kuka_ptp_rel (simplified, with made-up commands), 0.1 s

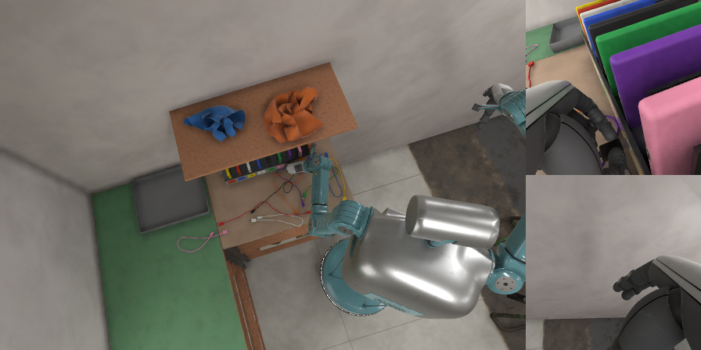R joints 136 6 -80 61 -90 102 -125, 472 -23 654, 0 0 -100, 100 0 0, 96, tips 15 -12 123, 21 106 124, 4 106 125. L joints -3 14 20 97 -29 -91 121, 303 558 30, 32 31 -90, 68 -74 -1, 4, tips 17 -34 106, 18 -60 108, 6 -45 63. Torso joints 407. Base. Camera -260 317 1653, 27 21 -94, 39 -92 -9

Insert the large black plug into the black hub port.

R: PTP_REL {A1 0.00, A2 0.07, A3 0.01, A4 0.09, A5 0.01, A6 0.01, A7 0.03}
L: PTP_REL {A1 0.32, A2 0.05, A3 0.06, A4 -0.20, A5 -0.06, A6 -0.24, A7 -0.01}
L: GRIP(0.0)
L: SET_thumb({thumb_x 0.3, thumb_y -1.6, thumb_z -0.5})
L: SET_index({index_x 0.6, index_y 1.5, index_z -0.9})
